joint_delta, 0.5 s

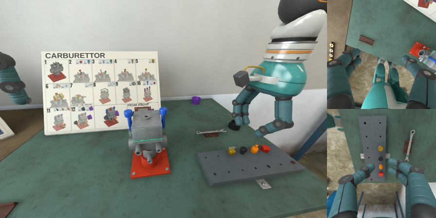R joints 70 76 -67 121 -95 81 -120, 381 -261 119, 0 0 -100, 100 3 0, 30, tips 0 -24 145, 12 23 147, -12 23 147. L joints 85 79 -67 125 -81 87 -5, 369 239 221, 0 -1 -100, 35 -94 1, 95, tips 0 56 146, 12 -55 147, -12 -56 147. Torso joints 481. Base. Head -9 29. Camera 198 -14 284, 87 -13 -48, -15 -99 0

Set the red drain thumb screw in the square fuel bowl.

R424588470454485405383500t500500500i500500500m500500500 L499498498498499500499500t500500500i500500500m500500500 B500500500 E501500
